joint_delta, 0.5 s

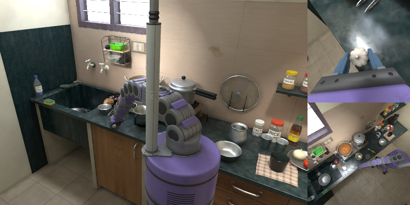R joints -51 29 7 14 20 0 159, 614 502 22, 49 37 -79, 61 -80 0, 54. Torso joints 212. Base. Camera -868 57 933, 90 9 -43, 11 -99 2

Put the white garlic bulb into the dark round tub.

R418478569512490503445495 B500500500
